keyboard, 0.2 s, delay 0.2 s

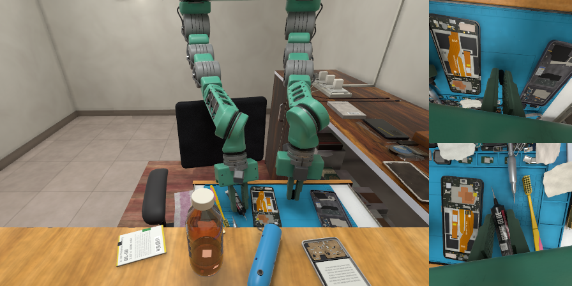R 64 475 450, 9 94 -33, -96 0 -27, 24. L 214 457 470, -2 99 -10, 98 0 -19, 9. Base. Camera 1243, -1 49 87, 100 2 0

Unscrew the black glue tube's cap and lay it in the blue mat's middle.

R> x4 L> f5 x9
